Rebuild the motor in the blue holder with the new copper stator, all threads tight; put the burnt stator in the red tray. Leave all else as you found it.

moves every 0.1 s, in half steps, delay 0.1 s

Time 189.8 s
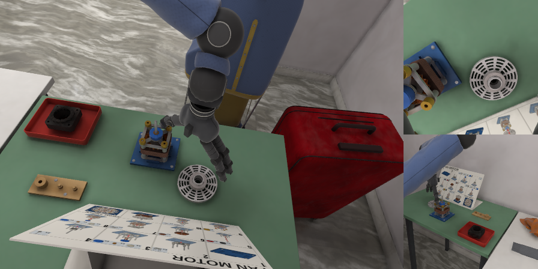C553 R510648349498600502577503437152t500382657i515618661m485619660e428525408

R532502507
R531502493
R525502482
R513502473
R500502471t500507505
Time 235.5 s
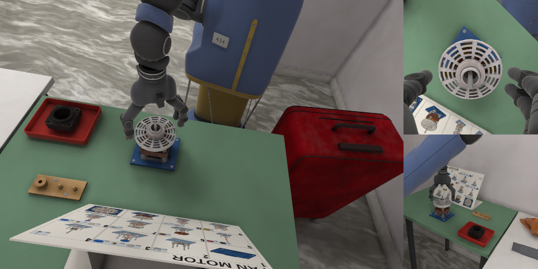C553 R482634359501600499588500547127t500423676i515573678m485573678e411515438

R502408502e519464533
R502424500e520470524
R502444500
R504470501
hold
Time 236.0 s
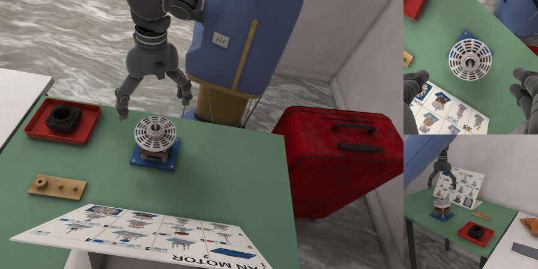C553 R482613359500600499588500547138t500419676i515579678m485579678e416506447

R502498502
hold
hold
hold
hold
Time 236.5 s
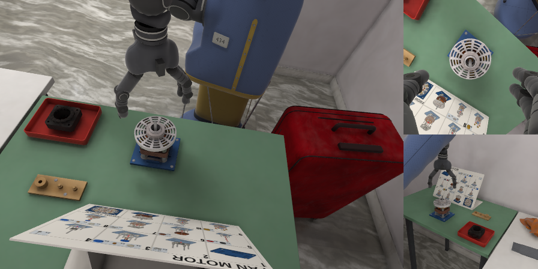C553 R483612359500600500588500547138t500419676i515579678m485579678e416506447

hold
hold
hold
hold
hold
